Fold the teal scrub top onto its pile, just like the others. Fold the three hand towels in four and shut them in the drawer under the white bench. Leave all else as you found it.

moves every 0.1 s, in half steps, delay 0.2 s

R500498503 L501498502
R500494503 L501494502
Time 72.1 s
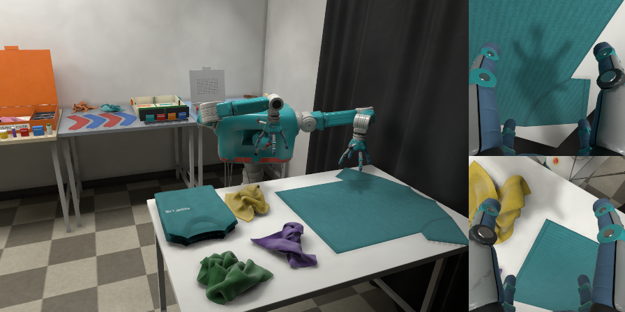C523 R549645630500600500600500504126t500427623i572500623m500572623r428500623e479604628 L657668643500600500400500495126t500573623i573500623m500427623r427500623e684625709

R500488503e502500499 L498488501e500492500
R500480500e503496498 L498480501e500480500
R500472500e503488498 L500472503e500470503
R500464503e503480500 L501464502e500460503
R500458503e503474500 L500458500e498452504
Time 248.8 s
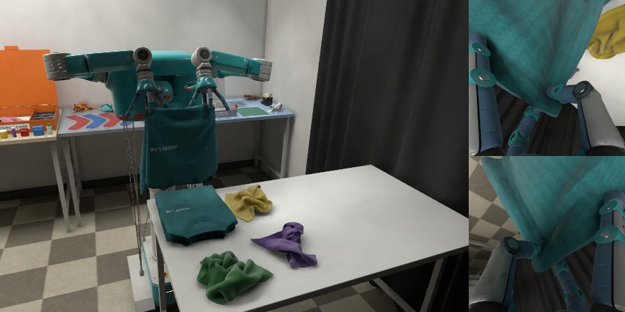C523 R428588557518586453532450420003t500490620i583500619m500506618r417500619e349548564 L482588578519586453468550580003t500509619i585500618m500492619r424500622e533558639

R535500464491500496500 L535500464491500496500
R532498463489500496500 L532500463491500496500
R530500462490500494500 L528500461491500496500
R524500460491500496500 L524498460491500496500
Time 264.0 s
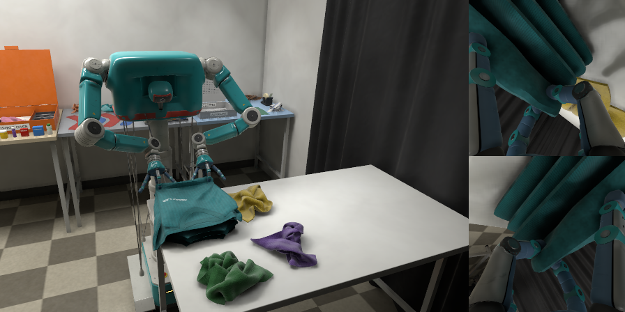C523 R423682587528564429524423440003t500490620i583500619m500506618r417500619e357617585 L478682608528564429476577560003t500508619i585500618m500492619r424500622e525622672

hold
hold
hold
hold
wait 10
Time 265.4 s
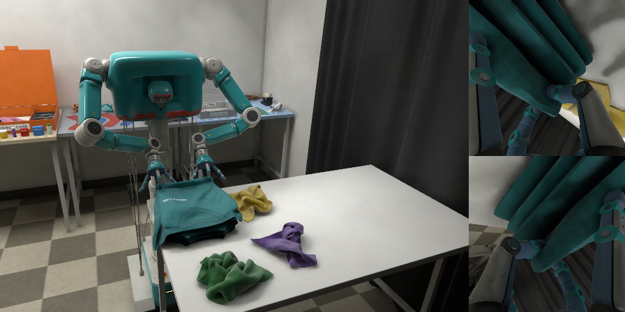C523 R423682587528564429524423440003t500490620i583500619m500506618r417500619e357617585 L478682608528564429476577560003t500508619i585500618m500492619r424500622e525622672

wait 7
Rt500516489i502500498m500479484r498500498 Lt500485490m500522483r499500499
Rt500506495i506500496m500491493r494500496 Lt500495496i504500497m500511492r493500496
R499496502t500490501i507500495m500511502r493500495 L499496502t500511502i508500494m500491501r488500493
Rt500482503i512500491m500522505r488500491 Lt500520504m500480504r485500491
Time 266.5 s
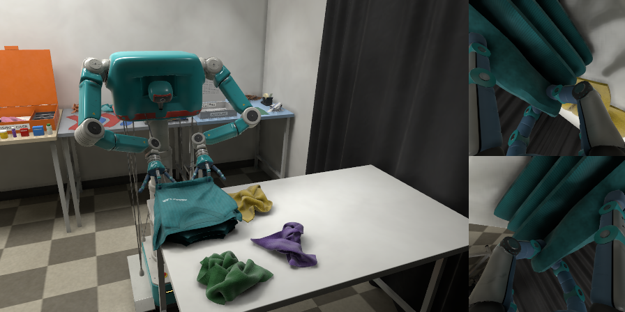C523 R423682587528564429524423440003t500490620i583500619m500506618r417500619e357617585 L478682608528564429476577560003t500509619i585500617m500492619r423500621e525622672

Rt500481503i509500493m500525505r491500493 Lt500521503i506500495m500477504r487500491
Lt500514502i504500496r490500493
Rm500508501 Li503500497m500492501
Ri503500497r497500497 Lt500505501i502500498m500498500
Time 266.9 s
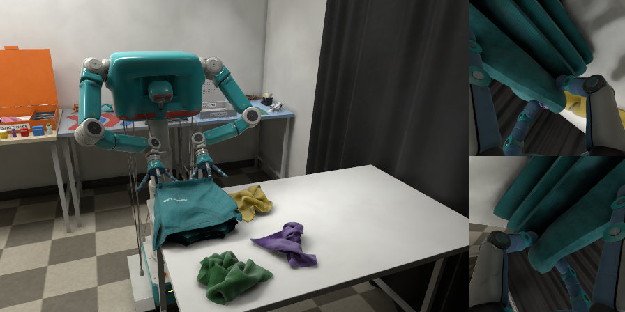C523 R424681587528564429524423440041t500474622i593500611m500528623r406500611e357617585 L478681609528564429476577560041t500527622i592500612m500472623r407500611e526622672

Rt500495501m500499500r498500498 Li502500498m500501500r498500498
R497498501 L499498502t500504501
Ri503500497r497500498
R499498504t500496501 L499496504
Rr498500498 Li504500497
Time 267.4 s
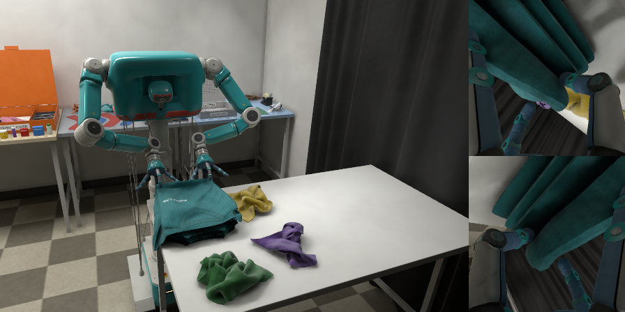C523 R423681587528564429524423440045t500471623i594500611m500529623r405500610e357617585 L478681609528564429476577560045t500529623i590500614m500471623r404500609e526622672

R499496504 Lt500503501
L499498502
Rt500497501 L499496502i503500497
R499498502 L499496504i503500497e501496496
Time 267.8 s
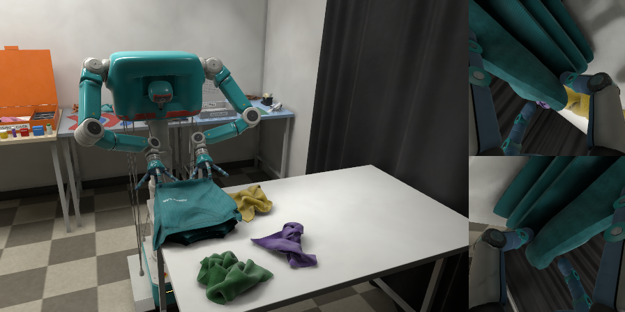C523 R423681587528564429524423440046t500470623i594500610m500529623r404500608e357617585 L478681609528564429476577560045t500530623i593500611m500471623r404500608e526622672

R499496502t500497501 Li503500497
R499496504t500497501 L499496504t500502501i502500498
R496496511t500498501 L496496509
R493494519502500501500 L493494519502500501500t500501501
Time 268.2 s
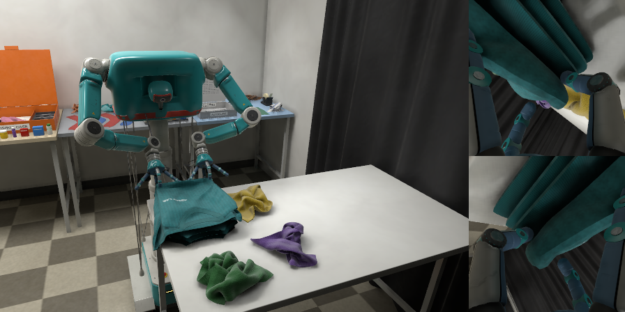C523 R423681588528564429524423440046t500470623i594500610m500529623r404500608e357617585 L477681610528564429476577560046t500531623i593500612m500471623r404500608e526622672

R489488528504500501500 L489488528504500501500i502500498
R487480534506500502500t500501500e498500499 L487482534507500503500t500498499i502500498
R486472537511500504500t500502499e498494493 L486474537511500504500i502500498
R487464534519500507500 L487464534517500507500t500498499
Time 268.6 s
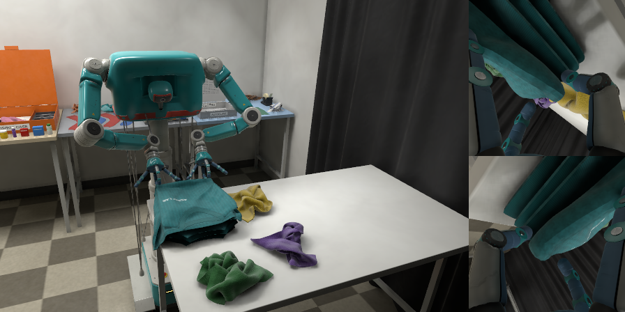C523 R421679593528567431525425438048t500468624i594500610m500529623r404500608e356618585 L475679615527567431475574562047t500531624i591500613m500471623r404500608e526622674

R490456526522500509500t500502499 L490454526522500509500e515482489
R493450517524500509500t500501500 L494448515524500509500e516476481
R496446505526500510500 L498446506526500510500e516472476
R501444496528500511500 L503444499528500511500e515468472
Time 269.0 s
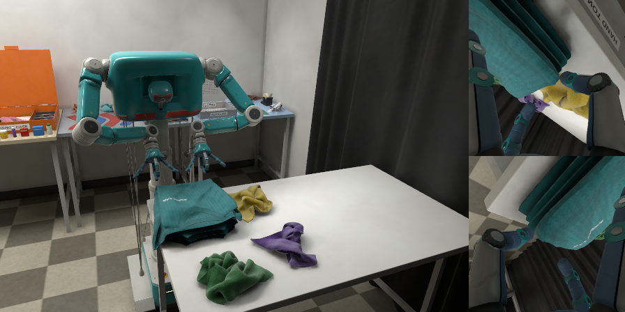C523 R418669599523580444529440426045t500471623i594500610m500529623r404500608e354614582 L473669621522580444471561574045t500530623i590500614m500471623r404500608e529619673

R503444493527500513500 L505442493528500511500e517464468
R504444489525500512500 L504444489527500508500
R506446485524500509500 L506446485525500508500
R507448481522500509500 L507450483524500509500
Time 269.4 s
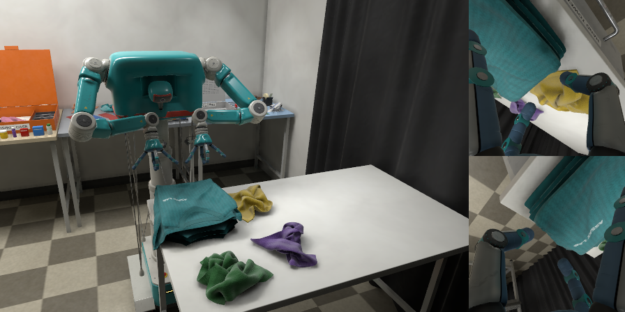C523 R419659598516590459533456417045t500471623i594500610m500529623r404500608e353607577 L474659620516590459467544583045t500530623i590500614m500471623r404500608e533612666

R507454481519500507500 L507456481521500508500
R508462484515500506500 L507464481515500506500
R506472485511500504500 L506472485511500504500
R502482488507500503500 L504482491507500503500
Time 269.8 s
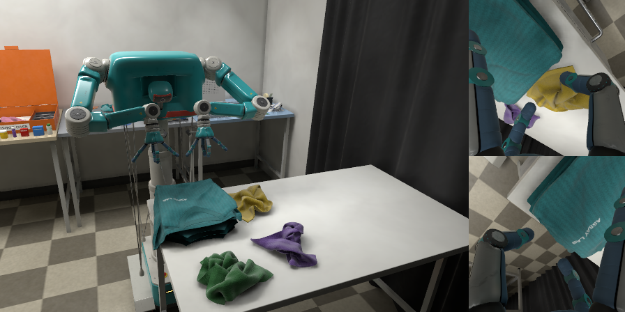C523 R421650594511596473535470411045t500471623i594500610m500529623r404500608e352601573 L475650616511596472465530589045t500530623i590500614m500471623r404500608e534605661

L501490496
R500496500
hold
hold
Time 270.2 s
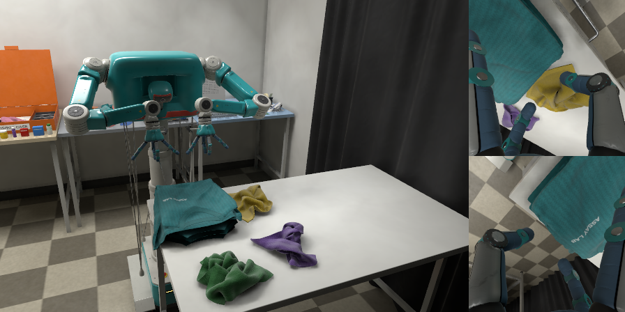C523 R421648593510597476536474410045t500471623i594500610m500529623r404500608e352600572 L476648615510597476465526590045t500530623i590500614m500471623r404500608e535604659

R495498496499496502500 L504498500500504500500
R489498489501490503500 L513498499503510499500
R485498479500482504500 L524498494503518497500
R479498472502476505500 L531498493505524498500
R474498466502470505500 L539498489506530496500
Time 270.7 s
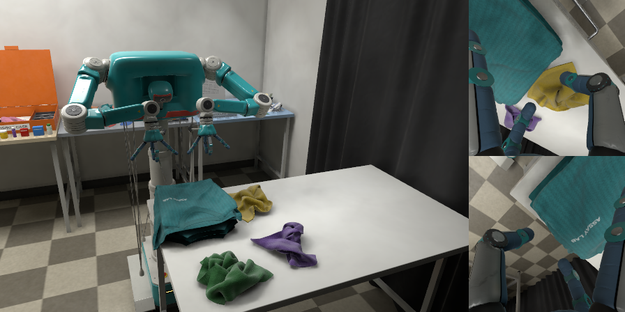C523 R419648590510597477543475413045t500471623i594500610m500529623r404500608e349598571 L478648614509597476472525593045t500530623i590500614m500471623r404500608e537601661

R474496462502468507500e461462485 L541498488506532496500
R473498459502466507500 L541496488508534497500
R473498459503466508500 L541496488508534497500
R475498460503466508500 L540498485506534496500
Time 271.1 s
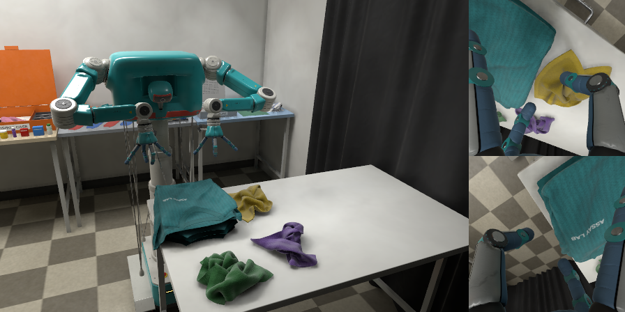C523 R414648582510598481563479425045t500471623i594500610m500529623r404500608e341591568 L487648611506598480494521598045t500530623i590500614m500471623r404500608e543594664

R477498461502466507500 L538498485506534496500
R478498462501464509500 L540498485508536497500
R481498460501464509500 L538498485508536497500
R483498461503466508500 L534498483506534496500
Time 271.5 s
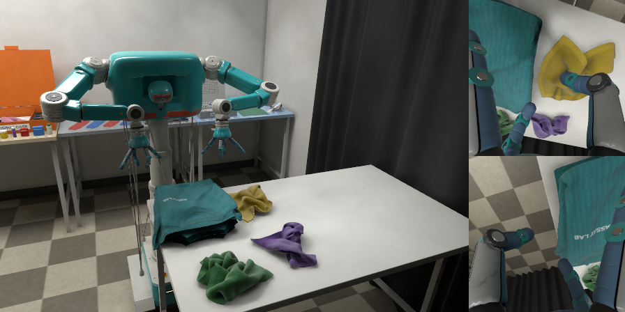C523 R408648572508599486583486446045t500471623i594500610m500529623r404500608e334585567 L497648608503599484523514596045t500530623i590500614m500471623r404500608e546588666

R483496461503466508500 L534498483506534496500
R484496464502464507500 L533496481506536496500
R486498464502464507500 L531496480508536495500
R490498464502466507500 L529498481508536497500
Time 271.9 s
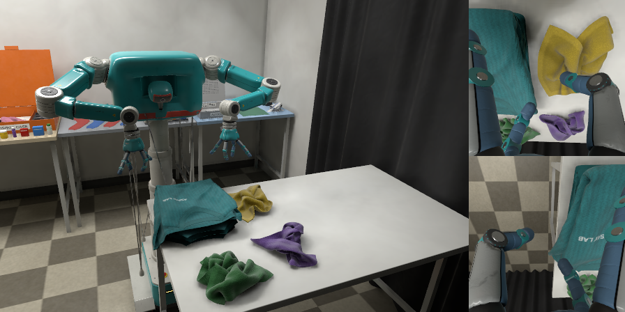C523 R405648564506599490595491469045t500471623i594500610m500529623r404500608e332580566 L504648604503599489548509587045t500530623i590500614m500471623r404500608e547584666

R492498465502466507500 L527498480506534496500
R494498466502464505500 L529500479503534497500
R493500467501464503500 L528500479503536499500e498486489
R494504466501464503500 L525502480503536499500
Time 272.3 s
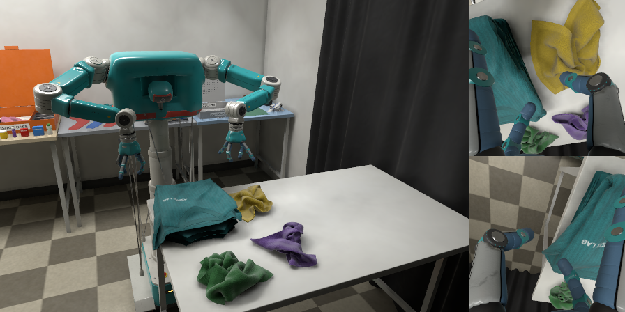C523 R403648556504600493600496495045t500471623i594500610m500529623r404500608e332578566 L510648599502600492569504572045t500530623i590500614m500471623r404500608e547581664

R494506466501464503500 L526504478503536499500
R496510466501464503500 L526508478504536500500
R498510467501466503500 L526508478503534499500
R498512467501466503500 L524510477503534499500
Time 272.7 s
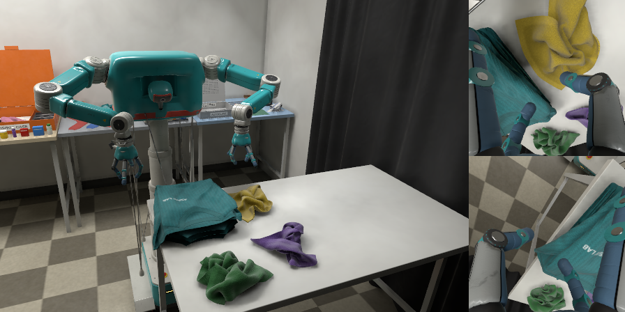C523 R402650549503600495598498521045t500471623i594500610m500529623r404500608e332577566 L516650594501600495585502552045t500530623i590500614m500471623r404500608e546580661

R498514467501464503500 L524510477503536499500
R500518468501464503500 L522512476503536499500
R500518466501464503500 L523514474503536499500
R502518468501464503500 L521514474503536499500
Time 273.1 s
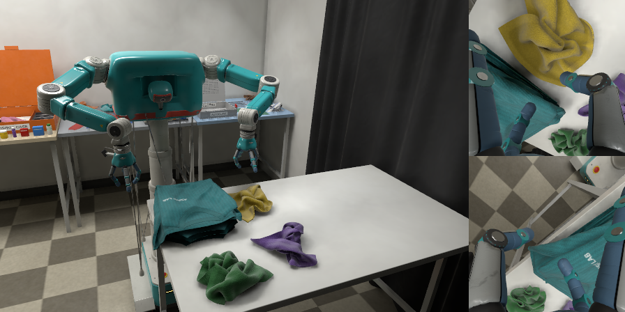C523 R402653542502600497590499543045t500471623i594500610m500529623r404500608e335579565 L521652589500600496595501531045t500530623i590500614m500471623r404500608e544581658

R503518469501464503500 L520514476503536499500
R505518472501468503500 L517514479503532499500
R505516476501472503500 L514512480502528501500
R505510482499480502500 L510508485502520501500
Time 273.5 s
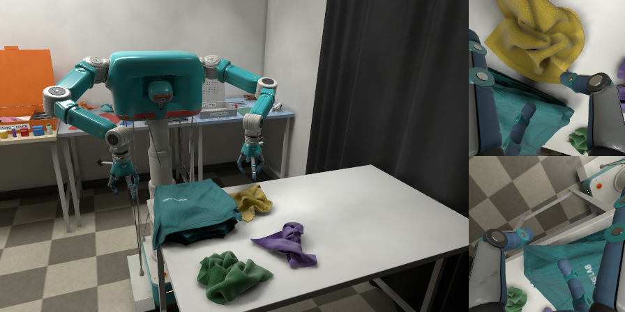C523 R403658535501600499577500564045t500471623i594500610m500529623r404500608e341581565 L525656584500600499600500506045t500530623i590500614m500471623r404500608e540583653

R502506488500486500500 L505504491501514498500
R500500494500492500500 L501500496
R499498502 L500498500500502500500
hold
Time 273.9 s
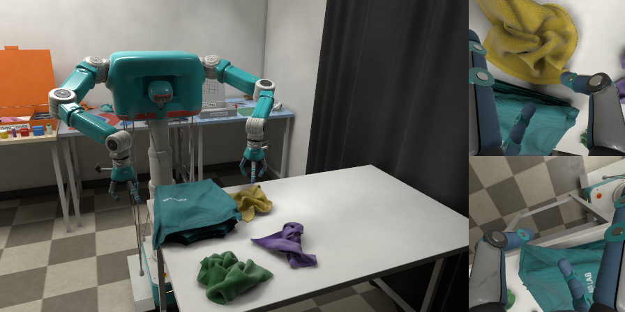C523 R403660532500600500569500573045t500471623i594500610m500529623r404500608e344583566 L527658581500600500600500494045t500530623i590500614m500471623r404500608e538584650

hold
R499496504500506500500 L496496505500494500500
R495492509500512500500e495488496 L493492508500488500500
R492488514500518500500e488488498 L489490513500482500500
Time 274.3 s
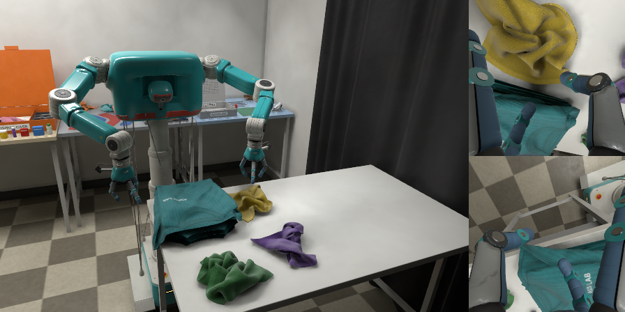C523 R403660532500600500570500572045t500471623i594500610m500529623r404500608e344583566 L527658581500600500600500496045t500530623i590500614m500471623r404500608e538584650

R493486519500524500500 L483488515500476500500
R490484520500532500500 L480486518500470500500
R489484524500536500500 L479484520500466500500
R487482523500536500500 L479482520500464500500
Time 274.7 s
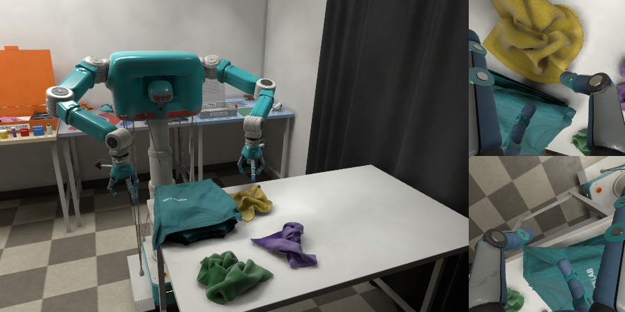C523 R402658535500600500581500558045t500471623i594500610m500529623r404500608e341580565 L523656584500600500599500513045t500530623i590500614m500471623r404500608e540583652

R488482525500536500500 L478484519500464500500
R489482524500536500500 L478484519500462500500e508490507
R489482524500536500500 L478484519500462500500
R489482524500536500500 L478482519500464500500
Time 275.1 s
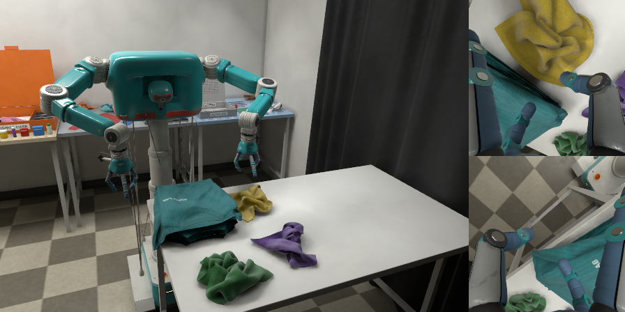C523 R400655540500600500594500535045t500471623i594500610m500529623r404500608e336579565 L519653588500600500592500539045t500530623i590500614m500471623r404500608e542582654

R488482525501536498500 L479484522500464500500
R488482525500536500500e480484501 L479484522500464500500
R488482525500536500500e485486501 L478484519500464500500
R489480524500536500500 L478484519500464500500
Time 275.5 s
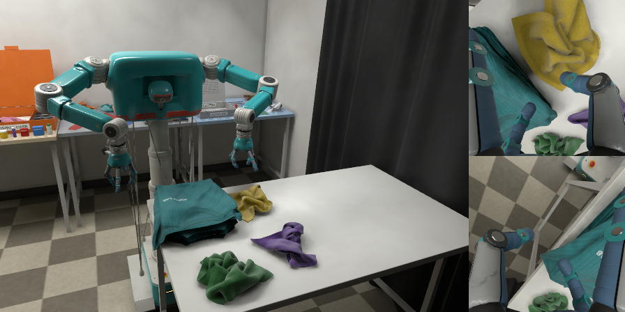C523 R397652545500600500600500508045t500471623i594500610m500529623r404500608e331577566 L514650592500600500578500563045t500530623i590500614m500471623r404500608e543581656

R489482524502538501500 L478484519500464500500
R487482523502538501500 L478484519500464500500
R489482524500536500500 L479484520500464500500
R489482524500536500500 L479484522500462500500
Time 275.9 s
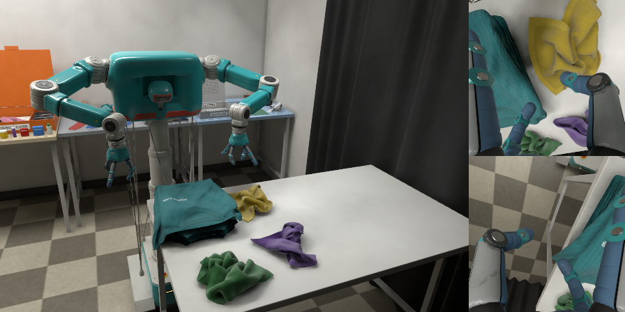C523 R395648550500600500598500481045t500471623i594500610m500529623r404500608e327575566 L510647595500600500559500581045t500530623i590500614m500471623r404500608e544580658

R489482524501536498500 L477484521500464500500
R489482524501536498500 L478484519500464500500
R488482525500536500500 L478484519499464502500
R488484525502536501500 L479484520499464502500
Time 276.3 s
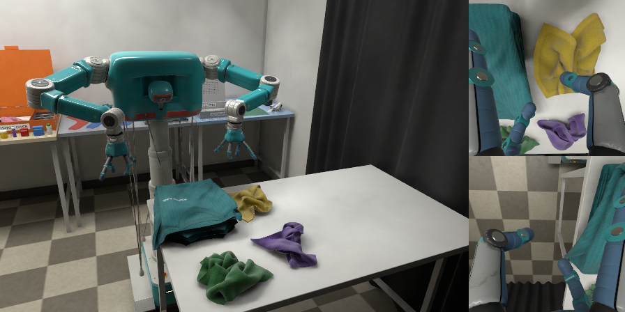C523 R392645554501600500589499455045t500471623i594500610m500529623r404500608e323574567 L505644599501600500535500594045t500530623i590500614m500471623r404500608e545581659

R489482524502536501500 L479484520502464501500
R489484522500532500500 L480486518502466501500
R491486518500528500500 L481488516500472500500
R492488514500522500500 L489490513500480500500
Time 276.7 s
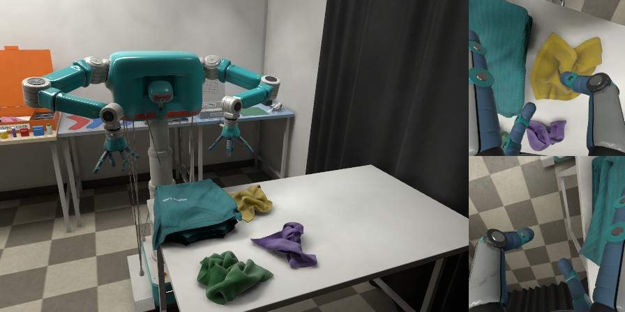C523 R390642559500600500575500434045t500471623i594500610m500529623r404500608e320573568 L500641603500600500509500600045t500530623i590500614m500471623r404500608e545581660

R496490511500514500500 L492492510500486500500
R497494507500506500500 L495494507500492500500
R499498502500502500500
hold
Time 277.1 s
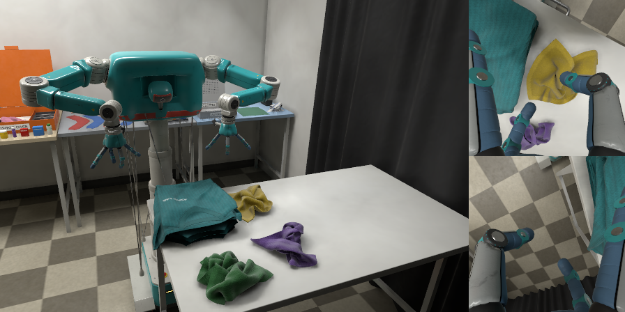C523 R389640561500600500567500426045t500471623i594500610m500529623r404500608e319572569 L499640605500600500497500600045t500530623i590500614m500471623r404500608e545581660

hold
hold
R499496502 B499500496
B498500490
B497500481
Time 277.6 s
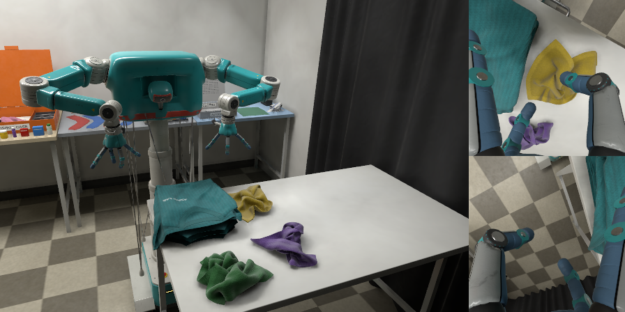C523 R389640561500600500567500425045t500471623i594500610m500529623r404500608e319572569 L499640605500600500497500600045t500530623i590500614m500471623r404500608e545581660

B495500472
L497498501 B493499464
R497498503 B492498458
L498498499 B491497451
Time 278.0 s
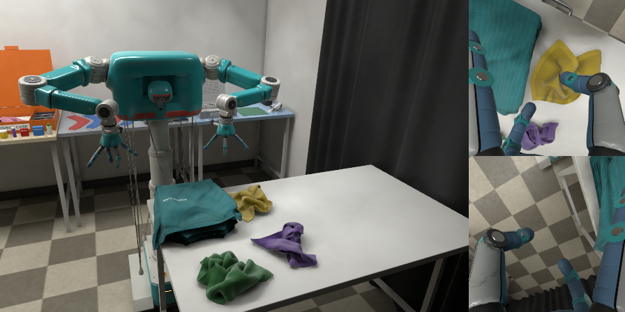C523 R381640565500600500561500421045t500471623i594500610m500529623r404500608e311572578 L493640601500600500504500600045t500530623i590500614m500471623r404500608e544581653

B490495443
B488494436
B487493427
R497496504500502500500 L498496502 B487491417
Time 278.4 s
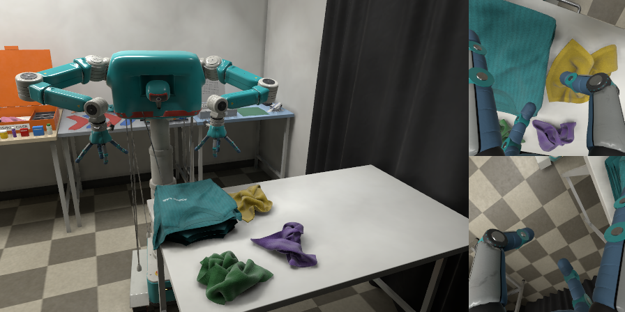C523 R368640573500600500552500414045t500471623i594500610m500529623r404500608e299572596 L484640595500600500516500599045t500530623i590500614m500471623r404500608e540581639

B486490411
B485488405
B486487396
L500498502 B487485391
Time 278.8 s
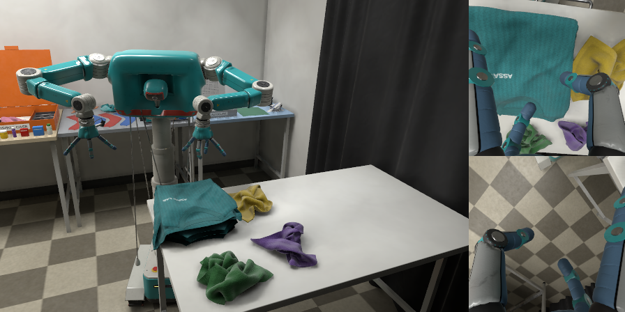C523 R348640591500600500532500405045t500471623i594500610m500529623r404500608e286572624 L466640588500600500536500593045t500530623i590500614m500471623r404500608e530581621

B487483389
R498500498 B487481386
B487479387
L500498500 B487477389
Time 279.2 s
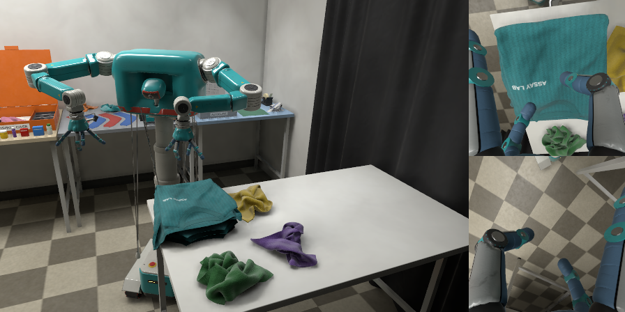C523 R332640611500600500512500401045t500471623i594500610m500529623r404500608e278572661 L446640584500600500555500584045t500530623i590500614m500471623r404500608e514581600

B487475390
B488473391
B488471394
B488468400
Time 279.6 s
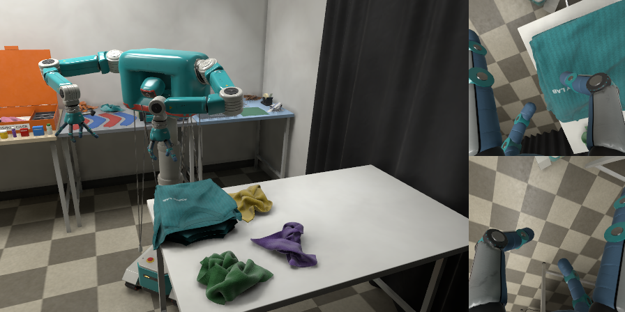C523 R317640640500600500485500401045t500471623i594500610m500529623r404500608e278572698 L420640583500600500575500566045t500530623i590500614m500471623r404500608e492581582

B488466406
B488464409
B489462415
B490460420
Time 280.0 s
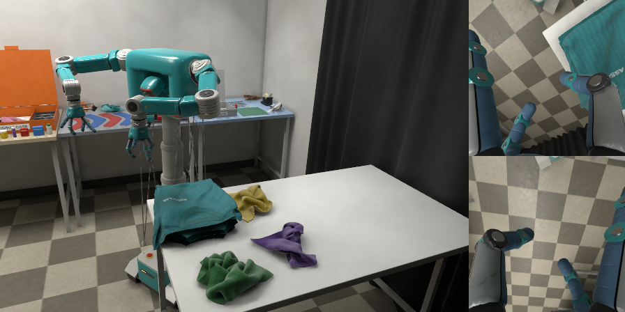C523 R311640660500600500467500406045t500471623i594500610m500529623r404500608e284572728 L403640586500600500586500552045t500530623i590500614m500471623r404500608e471581571

B491458430
L500498500 B492456445
B493455454
R501496498 L503498500 B494453464
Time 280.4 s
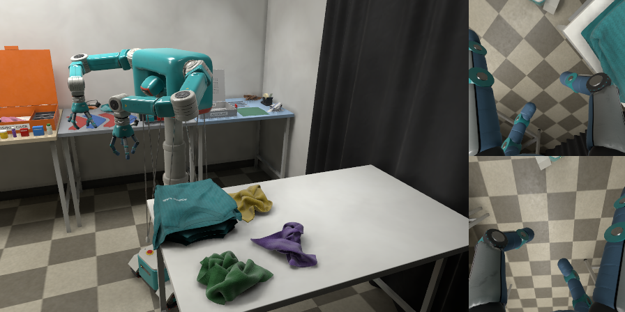C523 R309640681500600500450500413045t500471623i594500610m500529623r404500608e293572750 L385640591500600500594500535045t500530623i590500614m500471623r404500608e452581565

R498498499 B495451478
B496450490
R503498500500498500500 B498450499
R504496501 L506496502 B503449505
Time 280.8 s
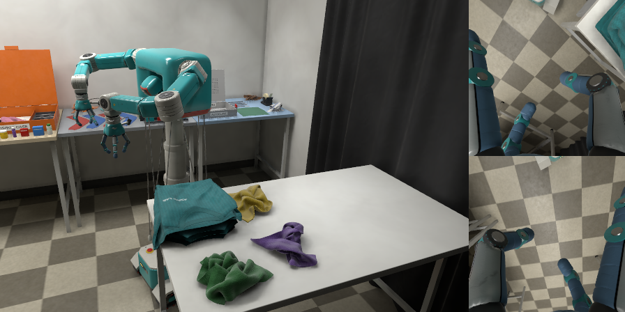C523 R308640689500600500443500418045t500471623i594500610m500529623r404500608e298572759 L377640594500600500596500527045t500530623i590500614m500471623r404500608e442581562

B510448515
B516448521
B522449521
B528449522
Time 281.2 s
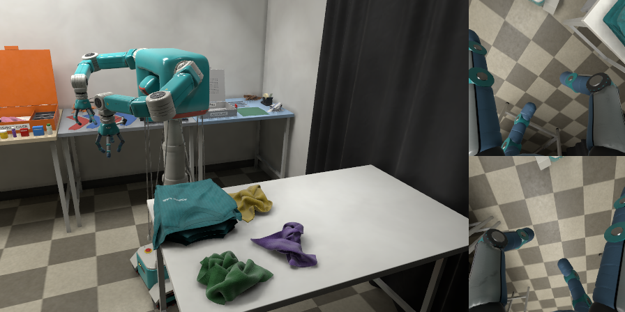C523 R303640689500600500442500419045t500471623i594500610m500529623r404500608e295572759 L369640592500600500597500524045t500530623i590500614m500471623r404500608e433581558

L502498501 B534450522
R500498500 B540451522
B545452522
B551453521
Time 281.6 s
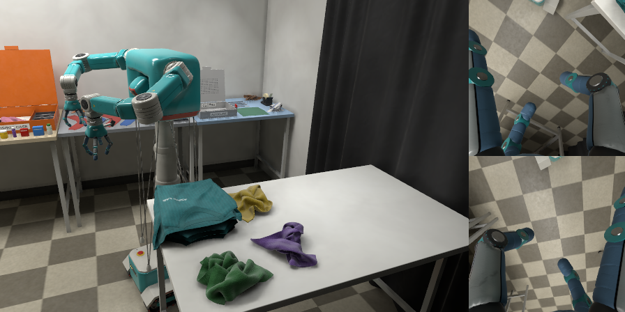C523 R290640680500600500441500419045t500471623i594500610m500529623r404500608e282572750 L356640583500600500597500524045t500530623i590500614m500471623r404500608e420581549

B555454521
B559455522
B563456522
B566457522
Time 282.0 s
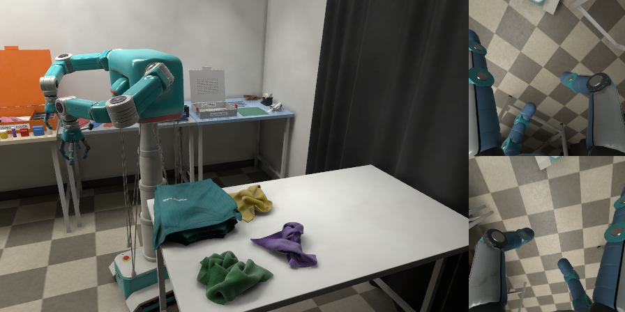C523 R272640668500600500441500419045t500471623i594500610m500529623r404500608e262572737 L338640571500600500597500524045t500530623i590500614m500471623r404500608e399581535

B568458521
B570459521
B571460522
B571462522
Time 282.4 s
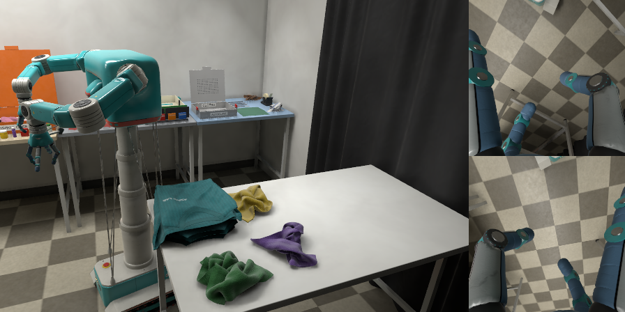C523 R247640652500600500441500419045t500471623i594500610m500529623r404500608e237572720 L313640554500600500597500524045t500530623i590500614m500471623r404500608e373581518

B570463522
B570464522
B568465522
B567466522
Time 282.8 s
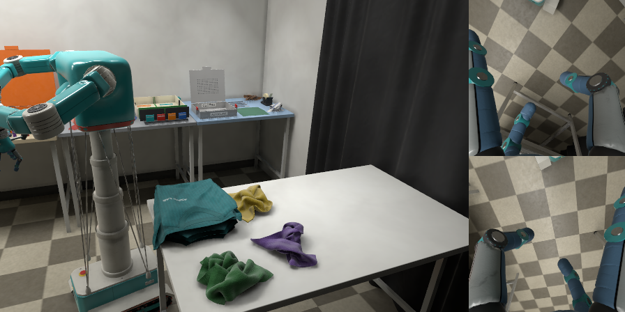C523 R218640633500600500441500419045t500471623i594500610m500529623r404500608e211572703 L283640535500600500597500523045t500530623i590500614m500471623r404500608e347581500

B564467522
B559468522
R504496501 B556469522
B551470523
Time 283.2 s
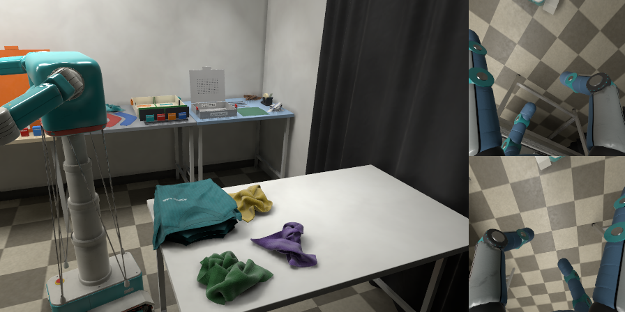C523 R197640619500600500441500419045t500471623i594500610m500529623r404500608e187572687 L262640521500600500597500523045t500530623i590500614m500471623r404500608e323581485

L504496501 B546471523
B541472523
B535472522
B529473522
